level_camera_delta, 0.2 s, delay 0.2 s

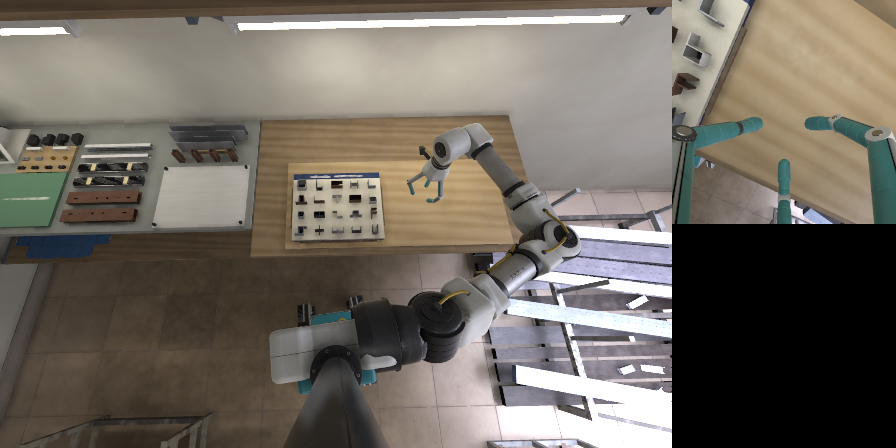R 325 988 508, 0 100 0, 100 0 1, 57, tips 0 -35 199, 30 17 200, -30 18 199. Base. Camera 1975, -1 93 36, 100 1 0

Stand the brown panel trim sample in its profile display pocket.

done
